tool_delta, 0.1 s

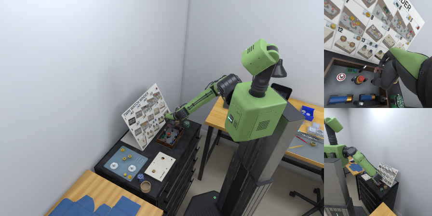R 75 1188 1178, 2 100 4, -63 -2 78, 8, tips 18 31 106, 18 63 108, 6 45 63, -10 42 56. Base. Camera 2147, 1 66 76, 100 -2 0

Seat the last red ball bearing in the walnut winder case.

R480496518503504504492t500504498i501495498m500500500r500499500 B500500500
